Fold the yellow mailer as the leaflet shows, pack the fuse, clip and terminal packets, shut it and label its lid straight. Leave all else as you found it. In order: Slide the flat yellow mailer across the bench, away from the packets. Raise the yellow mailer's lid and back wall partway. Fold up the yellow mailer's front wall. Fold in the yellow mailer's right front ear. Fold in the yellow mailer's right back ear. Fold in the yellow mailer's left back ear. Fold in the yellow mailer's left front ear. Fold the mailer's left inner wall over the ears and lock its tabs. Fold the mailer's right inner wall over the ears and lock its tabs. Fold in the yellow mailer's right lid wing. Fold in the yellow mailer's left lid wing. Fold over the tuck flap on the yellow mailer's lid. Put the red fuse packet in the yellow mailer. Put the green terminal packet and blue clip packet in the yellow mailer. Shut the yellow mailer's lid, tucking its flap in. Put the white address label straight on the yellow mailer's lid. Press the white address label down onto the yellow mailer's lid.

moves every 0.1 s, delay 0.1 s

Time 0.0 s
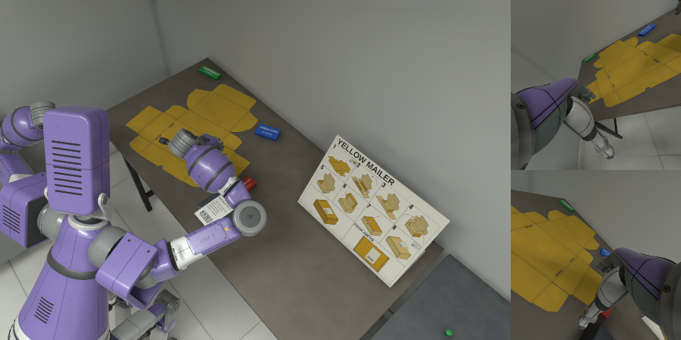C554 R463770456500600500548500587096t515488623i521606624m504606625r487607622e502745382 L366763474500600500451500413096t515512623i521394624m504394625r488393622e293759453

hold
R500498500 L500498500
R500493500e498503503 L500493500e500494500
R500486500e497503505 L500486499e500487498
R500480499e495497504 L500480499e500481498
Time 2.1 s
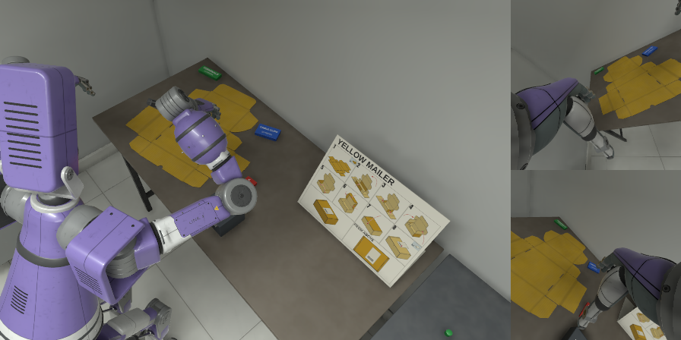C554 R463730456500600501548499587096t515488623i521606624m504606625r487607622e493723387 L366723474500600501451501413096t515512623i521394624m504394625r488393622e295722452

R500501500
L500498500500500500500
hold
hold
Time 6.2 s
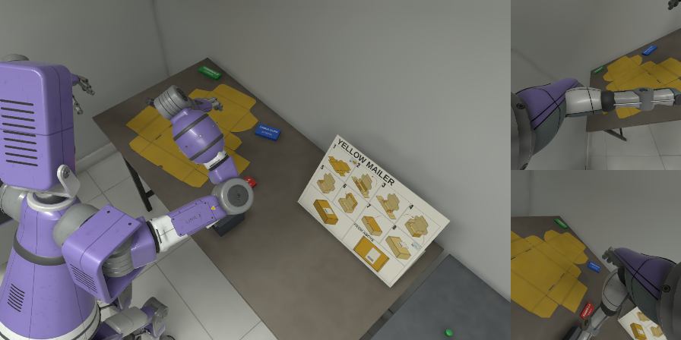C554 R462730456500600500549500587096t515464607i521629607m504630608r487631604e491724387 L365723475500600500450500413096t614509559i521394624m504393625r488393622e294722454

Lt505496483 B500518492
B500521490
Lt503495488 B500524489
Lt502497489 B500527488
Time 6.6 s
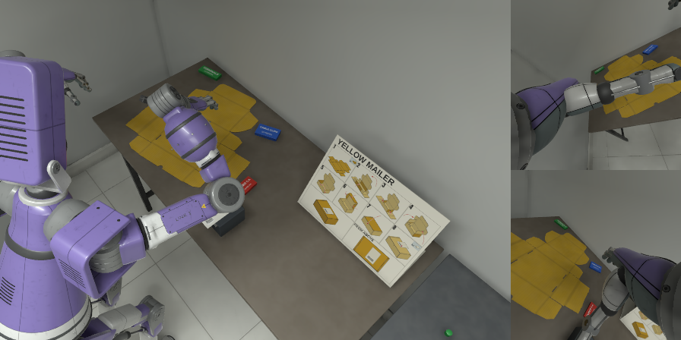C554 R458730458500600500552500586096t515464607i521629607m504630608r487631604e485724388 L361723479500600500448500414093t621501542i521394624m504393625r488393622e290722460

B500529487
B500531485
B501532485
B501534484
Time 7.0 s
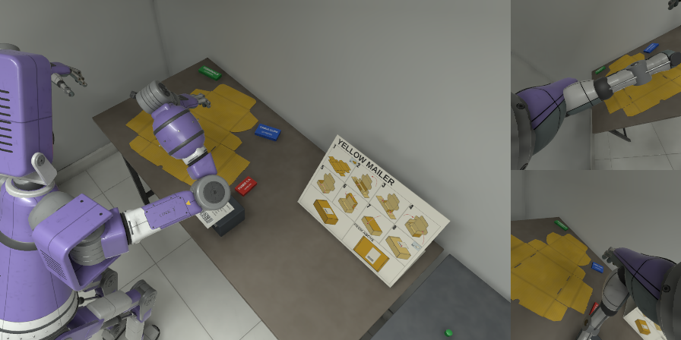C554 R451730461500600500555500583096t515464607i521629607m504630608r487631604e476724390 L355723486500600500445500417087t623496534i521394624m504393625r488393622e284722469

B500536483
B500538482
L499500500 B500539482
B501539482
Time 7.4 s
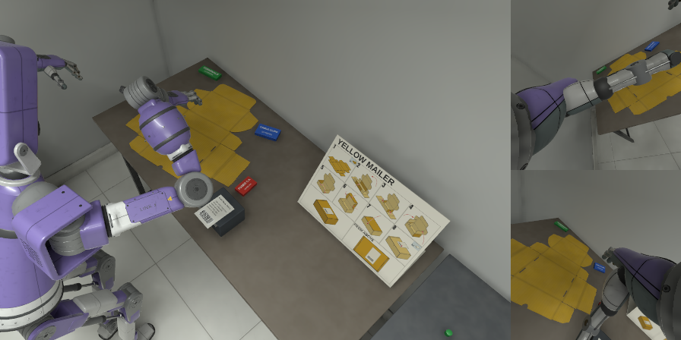C554 R443730465500600500559500581096t515464607i521629607m504630608r487631604e464724393 L348723495500600500441500419087t623496534i521394624m504393625r488393622e277722481

B501540482
B501541481
B500540482
B500541481
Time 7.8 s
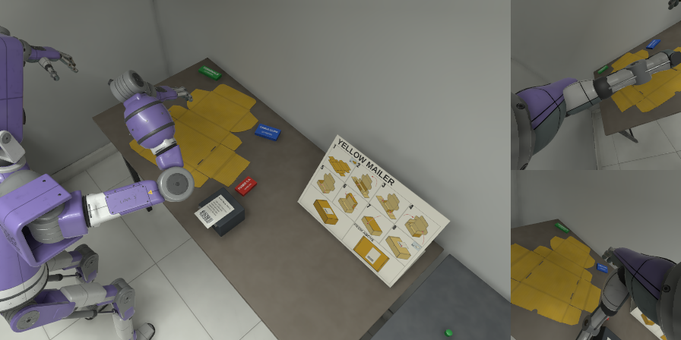C554 R434730470500600500563500577096t515464607i521629607m504630608r487631604e452724397 L341723505500600500436500423087t623496533i521394624m504393625r488393622e269722495

B500540481
B501539482
B501539482
B500538482
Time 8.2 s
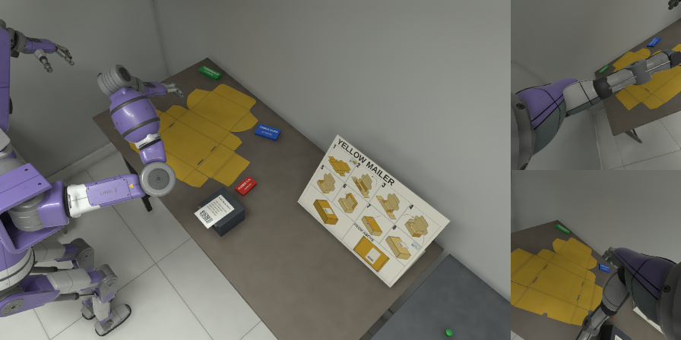C554 R426730475500600500568500574096t515464607i521629607m504630608r487631604e439724401 L335723515500600500432500426087t623496533i521394624m504393625r488393622e262722509

B500537483
B500535484
B500533485
B500532485
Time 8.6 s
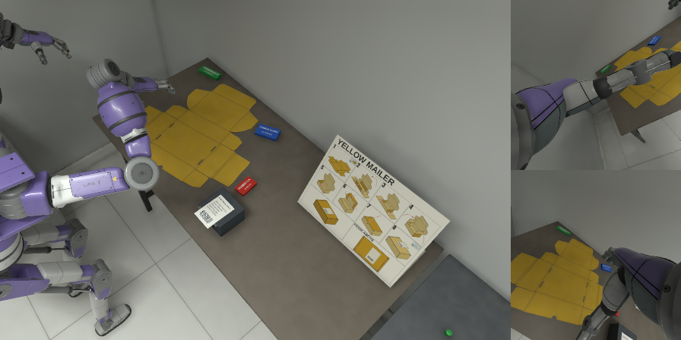C554 R418730481500600500571500570096t515464607i521629607m504630608r487631604e428724406 L330723525500600500429500430087t623496533i521394624m504393625r488393622e257722523

B501529486
B501527487
B500524489
B500522490
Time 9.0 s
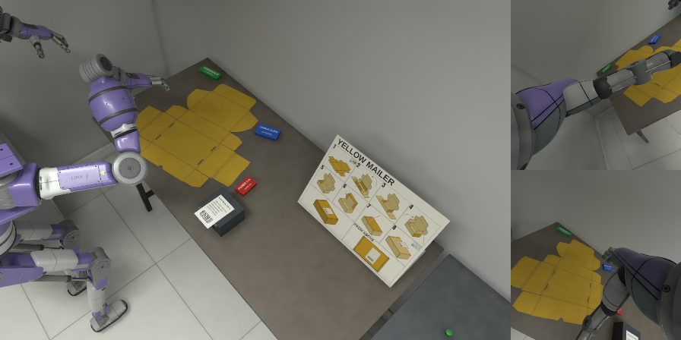C554 R413730485500600500574500567096t515464607i521629607m504630608r487631604e420724410 L326723533500600500426500433087t623496533i521394624m504393625r488393622e253722534

B500519491
B500516493
B500513494
B500511495
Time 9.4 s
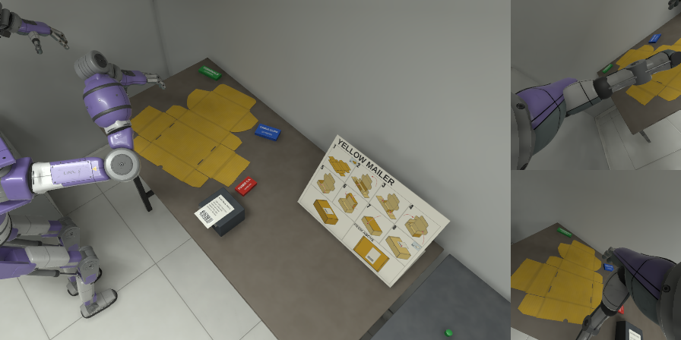C554 R409730488500600500576500566096t515464607i521629607m504630608r487631604e414724413 L324723538500600500424500435087t623496533i521394624m504393625r488393622e251722541

B500507497
B500504498
hold
hold
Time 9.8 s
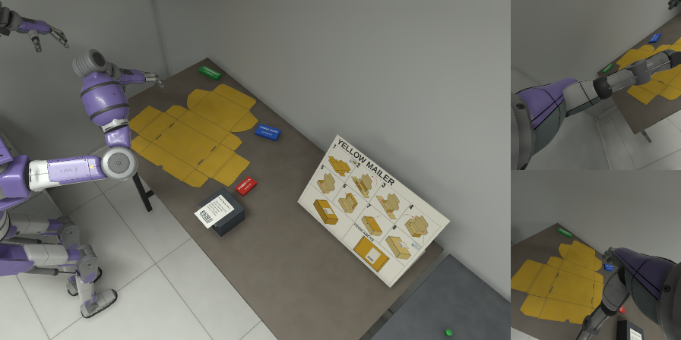C554 R408730489500600500576500565096t515464607i521629607m504630608r487631604e412724414 L323723540500600500424500435087t623496533i521394624m504393625r488393622e250722544

hold
hold
R515514498499499499500e504496484 L516515501501499500500e503500501
R530529496497499498500e506494471 L532531501501497500500e509501503
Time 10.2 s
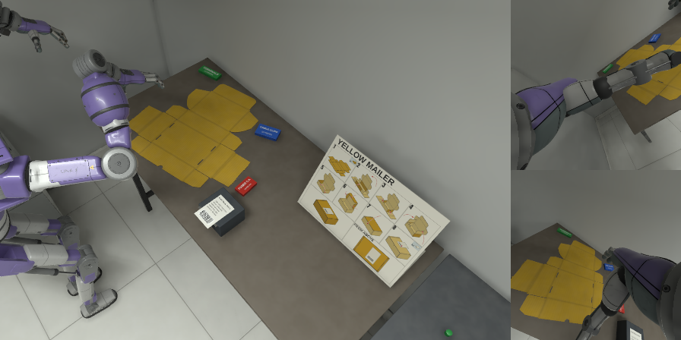C554 R409731489500600500576500565096t515464607i521629607m504630608r487631604e412724414 L324723540500600500424500435088t623496533i521394624m504393625r488393622e250722544

R539536494497499498500e504500471 L540539501502497499500e519510504
R539535495497499498500 L539538501502497499500e526518504
R537536495497499498500 L538539502502497499500
R536535495497499498500 L538538502502497499500
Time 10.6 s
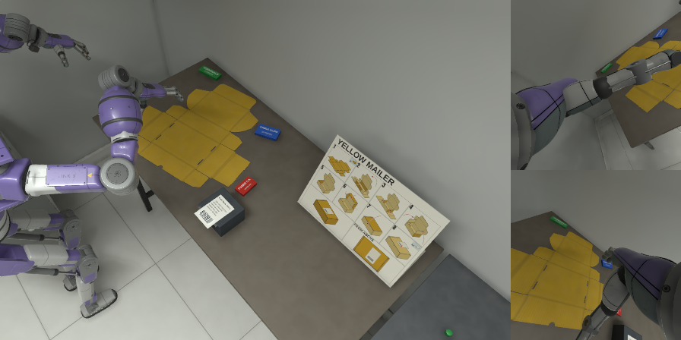C554 R425746486503600494575502566096t515464607i521629607m504630608r487631604e413724404 L340739540500600502427502432088t623496533i521394624m504393625r488393622e257726546

R536534495497499498500 L539538501502497499500
R537535494497498497500 L539538501502497499500
R537536495497498497500 L539539502502497499500
R537535495497499497500 L539539502502497499500
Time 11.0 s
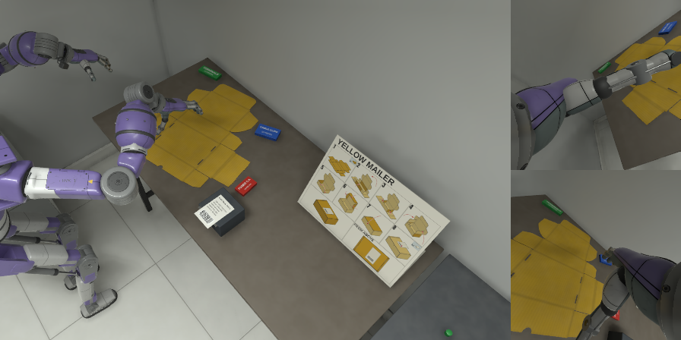C554 R440760484507599489573502568096t515464607i521629607m504630608r487631604e412730400 L356755541501600505430504429088t623497533i521394624m504393625r488393622e271736545

R536534495497499497500 L538538501502497499500
R537536495497499498500 L539539501502497499500
R537535495497499498500 L539538502502496498500
R537536495497499497500 L539539502502496498500
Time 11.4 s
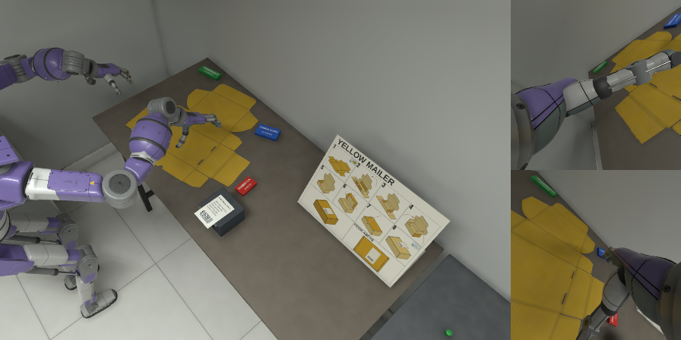C554 R456775482509598485572504569096t515464607i521629607m504630608r487631604e411734400 L372771542501600507433506426088t623497533i521394624m504393625r488393622e284745541

R537535495497498497500 L539539502502497499500
R536536496497498497500 L539539501503497499500
R534536497497499497500 L538539501502497499500
R529537498497499498500 L534540502502497499500
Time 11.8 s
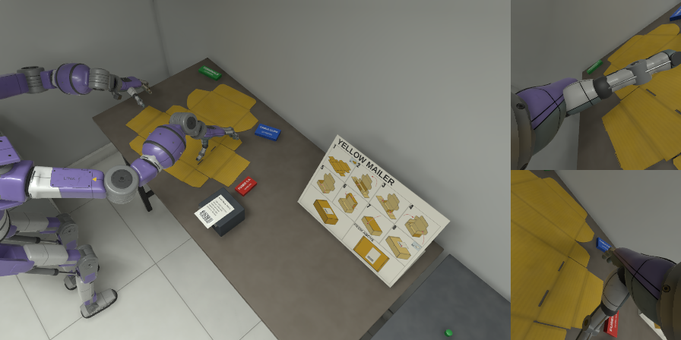C554 R472790479513597480571505570096t515464607i521629607m504630608r487631604e410738406 L389787543501599510437509423088t623497533i521394624m504393625r488393622e297752534

R519539501 L523543504
R509539504500500499500 L511545504
R502529504 L503533503
R499517503 L500519501e499504497
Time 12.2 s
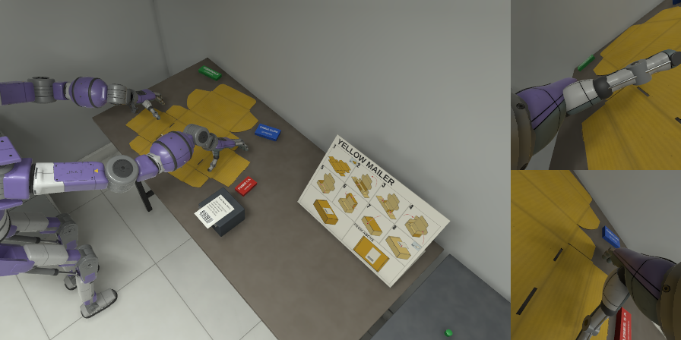C554 R479806479514596478571506571096t515464607i521629607m504630608r487631604e406742418 L397805544501599511439510422088t623497533i521394624m504393625r488393622e305758527

R500508501 L500508501
R500504501 L500504501
L500502500
hold
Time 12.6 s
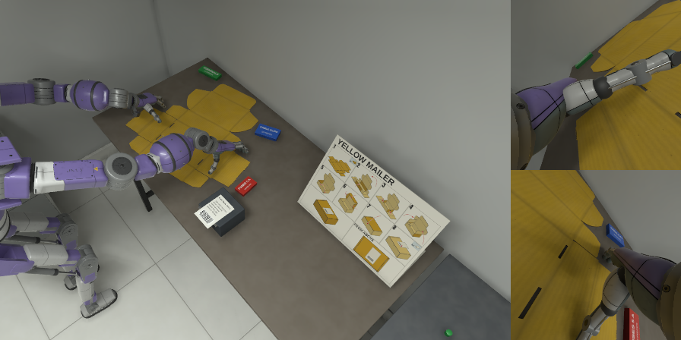C554 R479810480515596478571505571096t515464607i521629607m504630608r487631604e404743422 L397808544502599512439511422088t623497533i521394624m504394625r488393622e305759526

hold
R500501500 L500502500m501501500
R500502500 L500503500
Lm501502500
Lm501502501
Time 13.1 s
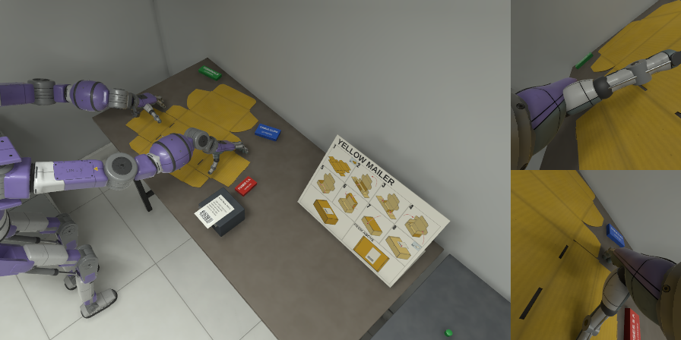C554 R479810480515596478571505571096t515464607i521629607m504630608r487631604e404743422 L397808544502599512439511422088t623497533i521394624m504393625r488393622e305759526

hold
Lm501503502
R501501500 L500503500
R501502500 L500504500
R500503500 L500505500
Ri501500501
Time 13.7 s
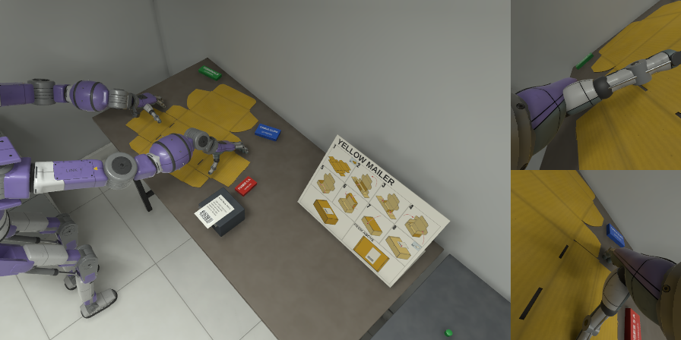C554 R479810480515596478571505571096t515464607i521630606m504630608r487631604e404743422 L397808544503599513439512422088t623497533i521394624m504394626r488393622e305759526

Lm501502500
hold
L500505500
R499502500 L500505499m501502500
R494501498i501499502 L500504494
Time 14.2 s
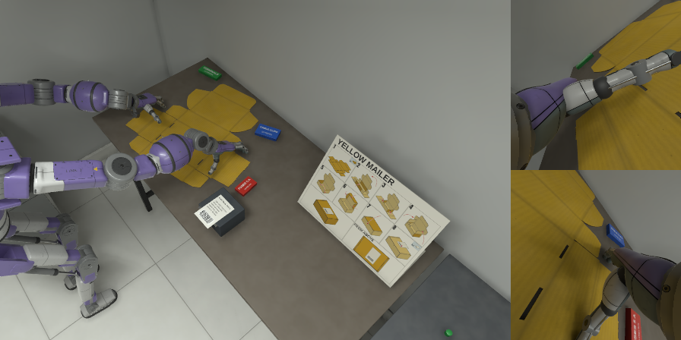C554 R479810480515597479571504571096t515464607i521631606m504630608r487631604e404744422 L397808544503599513439512422088t623497533i521394624m504394625r488393622e305759526

R487499495i501498502 L500503489m501502501
R481499491501498503500 L497501488m501504502
R477499488502496506500e507503464 L493501490499502501500i500502501m501507504
R475499487503495508500i501498501 L488501493499502501500m501510504
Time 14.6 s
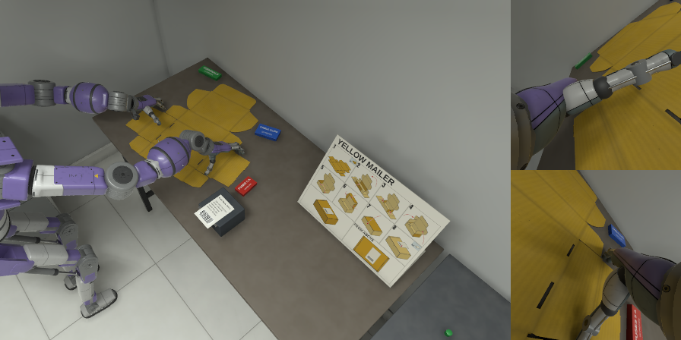C554 R474810478514597479570505571096t515464607i521631607m504630608r487631604e405746413 L397809541503599513439512422089t623497533i521394624m504391625r488393622e305760525

R474499487504495509500 L484502495498503501500i500501500m500512503
R475499487504495509500 L481502498498503501500i500499500m499513501
R474499487504494509500 L478503499499504501500m498509500
R473500489503496507500 L476504500499504501500i501496499m497504499
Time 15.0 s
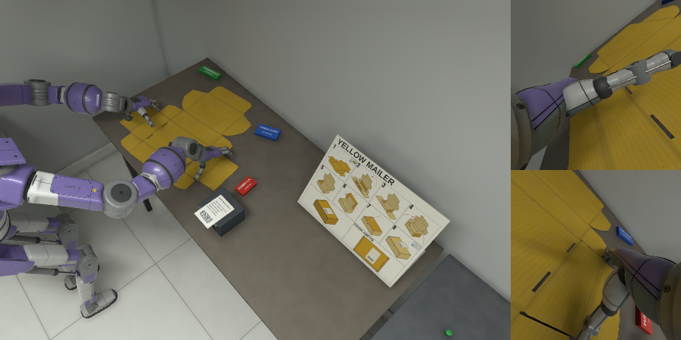C554 R463809473505599486564508576096t515464607i521629608m504630608r487631604e407747398 L391808539504599512436512424086t623497533i521396625m505396627r488393622e299761527

R473500491501499505500i502499500 L476504501498503501500i501495498m497499497
R472501492500501503500 L477503502498503502500i501495498m498496497e477496510
R471501493500503502500 L477502502499504502500i501497499m499494497e477494510
R471501493500503501500i501500500m501499501 L477501502499504501500i501501501m501494499
